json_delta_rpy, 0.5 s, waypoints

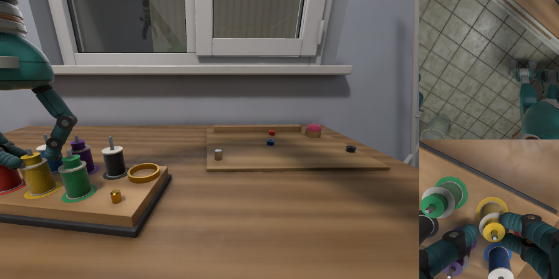R 509 19 91, 0 0 -100, 21 98 0, 21, tips 0 -19 146, 12 19 146, -12 20 146. L 369 379 480, 0 0 -100, 0 -100 0, 126, tips 0 75 145, 12 -74 147, -12 -74 147. Base. Head -34 20. Camera 174 -52 197, 78 -53 -34, -56 -83 0

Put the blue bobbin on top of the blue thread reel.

{"right": {"position": {"x": -1.0, "y": -10.1, "z": 34.6}, "grip": 0.19, "thumb": {"thumb_x": 0.0, "thumb_y": -0.8, "thumb_z": 0.0}, "index": {"index_x": 0.0, "index_y": 0.7, "index_z": 0.0}}, "base": {"forward": 0.0, "left": -0.1, "turn_left": 0.0}, "head": {"pan": 0.1, "tilt": 0.0}}
